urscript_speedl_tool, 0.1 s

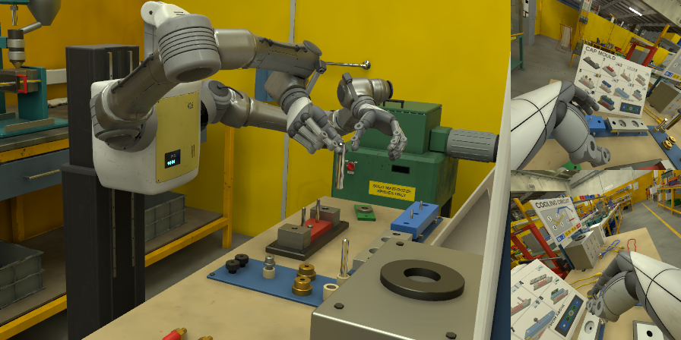R 174 256 1225, 72 57 -40, -49 0 -87, 3, tips 16 36 134, 17 63 136, 7 48 68, -11 47 60. L 291 303 1471, -35 58 -74, -90 0 43, 71, tips 12 -7 134, 25 -94 136, 7 -95 135, -11 -95 131. Base. Camera 484, 1 24 97, 100 -3 0

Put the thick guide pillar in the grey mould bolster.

speedl(in_tool([-0.135, -0.233, -0.058, 0.00, 0.00, 0.00]), a=5) # right
rq_move(255) # right
set_thumb([0.000, 0.000, 0.000]) # right
set_index([0.000, 0.000, 0.000]) # right
set_middle([0.000, 0.000, 0.000]) # right
set_ring([0.000, 0.000, 0.000]) # right
speedl(in_tool([0.000, 0.000, 0.000, 0.00, 0.00, 0.00]), a=5) # left
rq_move(81) # left
set_thumb([0.000, 0.000, 0.000]) # left
set_index([0.000, 0.000, 0.000]) # left
set_middle([0.000, 0.000, 0.000]) # left
set_ring([0.000, 0.000, 0.000]) # left
set_base([0.000, 0.000, 0.00])
